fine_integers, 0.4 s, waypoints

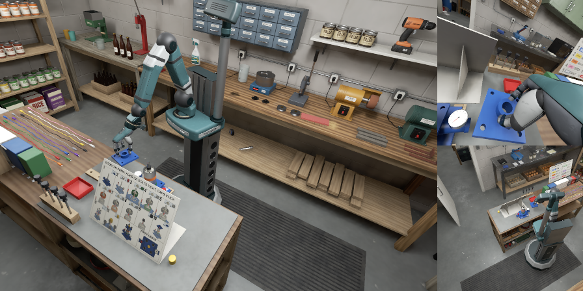R 492 51 190, 8 25 -96, 96 -28 0, 20, tips 15 23 124, 14 70 125, 7 45 63. Base. Camera 857 1003 1008, -60 -52 -61, -70 70 9
49159,5088,18954,-23731,-17768,-3240,2001,1465,2265,12413,1429,7041,12515,668,4490,6255,0,0,0

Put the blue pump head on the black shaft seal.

48612,16761,28203,-21124,-20496,-2894,532,1666,4452,11813,1749,4877,11908,665,4492,6246,-1,2,0
